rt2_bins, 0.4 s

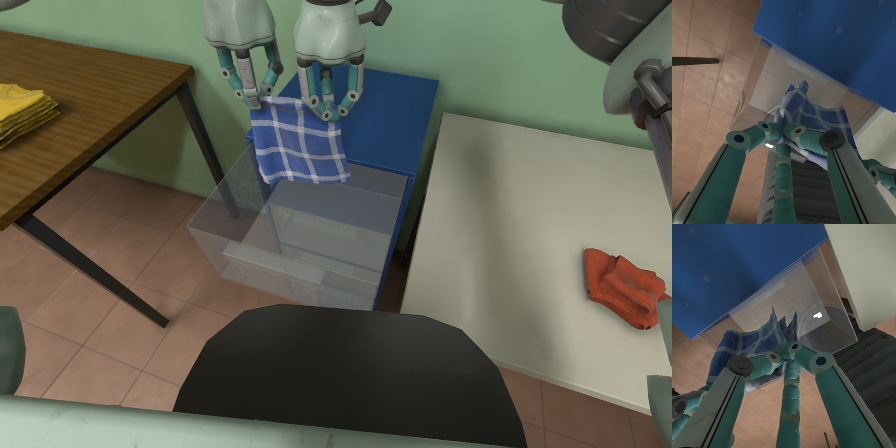R 510 57 1040, 0 0 -100, -97 -24 0, 0, tips 0 -4 146, 8 -6 146, 6 8 140. L 540 178 1037, 0 0 -100, 68 -73 0, 2, tips 0 8 146, 7 -5 146, -8 -5 146. Base. Camera 101 13 1308, 60 5 -80, 9 -100 0

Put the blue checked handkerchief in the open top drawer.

0 128 127 128 128 128 128 188 128 127 128 128 128 129 128 128 129 128 127 128 129 127 128 196 128 128 128 128 128 128 128 128 128 132 146 130
